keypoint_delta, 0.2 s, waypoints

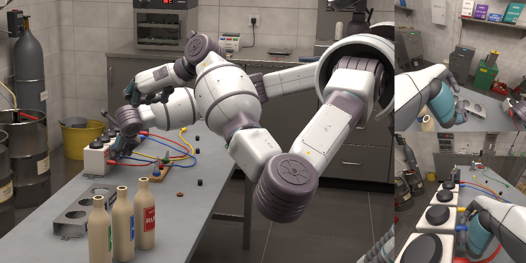R -287 745 2143, -44 88 17, 44 5 89, 1, tips 19 43 133, 28 73 135, 9 56 77. L -138 406 1641, -22 77 60, 94 -1 35, 14, tips 24 -34 133, 26 -82 135, 9 -55 92. Base. Camera 1586, 0 28 96, 100 -1 0

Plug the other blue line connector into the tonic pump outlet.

R500500500497500496501501504t500497499i500503499m500499502 L500501501494499498503499501t500501500i500500500m500500499 B500500500
